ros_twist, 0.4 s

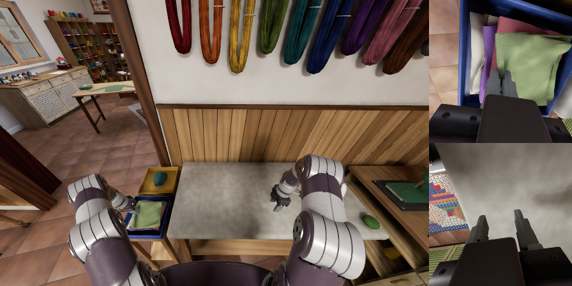R 434 -319 969, -1 6 -100, 100 0 -1, 46. L 441 468 871, 12 -20 -97, 1 -98 20, 7. Base. Camera 41 13 1717, 78 0 -63, 0 -100 1

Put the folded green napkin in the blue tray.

right_twist: {linear: {x: 0.000, y: 0.000, z: 0.000}, angular: {x: 0.00, y: 0.00, z: 0.00}}
right_gripper: {position: 0.046}
left_twist: {linear: {x: -0.002, y: -0.003, z: -0.010}, angular: {x: 0.00, y: 0.00, z: 0.00}}
left_gripper: {position: 0.005}
cmd_vel: {linear: {x: 0.000, y: 0.000}, angular: {z: 0.000}}
